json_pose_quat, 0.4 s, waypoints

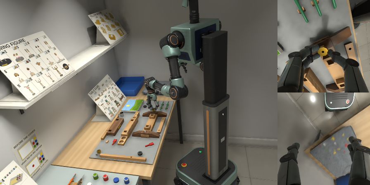R 433 -238 162, 0 0 -100, 0 100 0, 126, tips 0 -75 146, 12 74 147, -12 74 147. L 273 281 80, 0 1 -100, -99 -11 0, 19, tips 0 18 145, 12 -19 146, -12 -17 146. Base. Camera -980 1276 992, 74 -52 -42, -62 -77 -15
{"right": {"position": [0.433, -0.238, 0.162], "rotation": [0.001, 0.000, -1.000, 0.001], "gripper": 0.126, "thumb": [0.000, -0.075, 0.146], "index": [0.012, 0.074, 0.147], "middle": [-0.012, 0.074, 0.147]}, "left": {"position": [0.273, 0.281, 0.080], "rotation": [0.004, -0.745, 0.667, 0.002], "gripper": 0.019, "thumb": [0.000, 0.018, 0.145], "index": [0.012, -0.019, 0.146], "middle": [-0.012, -0.017, 0.146]}, "base": [0.000, 0.000, 0.000]}

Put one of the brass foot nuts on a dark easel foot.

{"left": {"position": [0.274, 0.280, 0.079], "gripper": 0.004, "thumb": [0.000, 0.012, 0.143], "index": [0.012, -0.013, 0.145], "middle": [-0.012, -0.014, 0.145]}}
